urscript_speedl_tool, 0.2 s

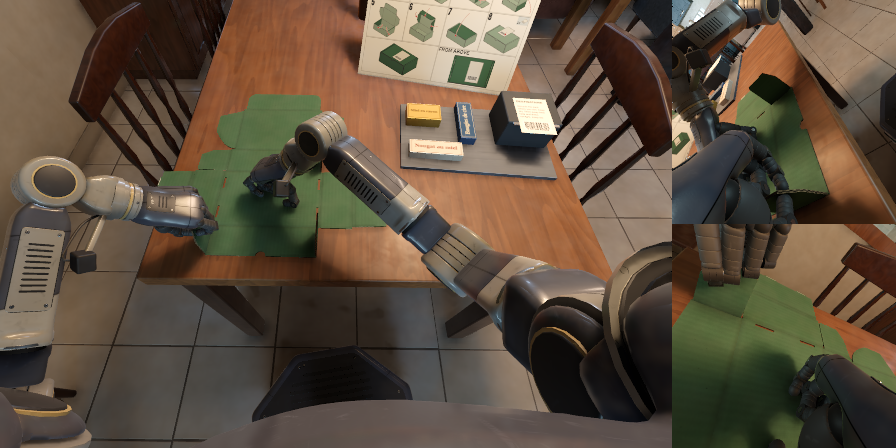R -139 579 390, -2 100 -9, -93 2 37, 30, tips 16 16 107, 16 79 107, 6 44 74, -10 40 66, -21 39 60. L -263 532 285, 1 99 17, -99 3 -14, 0, tips 17 -35 106, 20 -50 106, 6 -44 68, -10 -40 61, -21 -40 55. Base. Head -9 60. Camera 1338, 0 87 50, 100 0 0

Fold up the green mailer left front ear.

speedl(in_tool([0.000, 0.000, 0.000, 0.00, 0.00, 0.00]), a=5) # right
rq_move(160) # right
set_thumb([0.000, 0.000, 0.000]) # right
set_index([0.000, 0.000, 0.000]) # right
set_middle([0.000, 0.000, 0.000]) # right
set_ring([0.000, 0.000, 0.000]) # right
set_little([0.000, 0.000, 0.000]) # right
speedl(in_tool([-0.031, -0.004, -0.014, 0.00, 0.00, 0.00]), a=5) # left
rq_move(254) # left
set_thumb([0.000, 0.000, 0.000]) # left
set_index([0.000, 0.000, 0.000]) # left
set_middle([0.000, 0.000, -0.005]) # left
set_ring([0.000, 0.001, -0.005]) # left
set_little([-0.005, -0.007, -0.009]) # left
set_base([0.000, 0.000, 0.00])
set_head([0.00, 0.00])
